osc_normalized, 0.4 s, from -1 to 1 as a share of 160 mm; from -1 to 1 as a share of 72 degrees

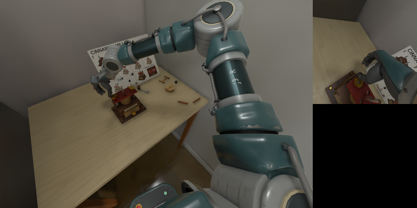R 597 37 146, 0 0 -100, 70 72 0, 31, tips 21 26 124, 23 72 125, 6 72 126, -10 40 66, -21 39 59. Base. Camera 125 -31 554, 58 -25 -77, -40 -92 0

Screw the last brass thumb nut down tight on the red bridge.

[-0.108, -0.125, -0.004, 0.000, 0.000, 0.000, 0.30, -0.028, -0.018, 0.003, 0.000, 0.000, 0.000, 0.000, 0.000, 0.000, 0.000, 0.000, 0.000, 0.000, 0.000, 0.000, 0.003, 0.000, -0.001]
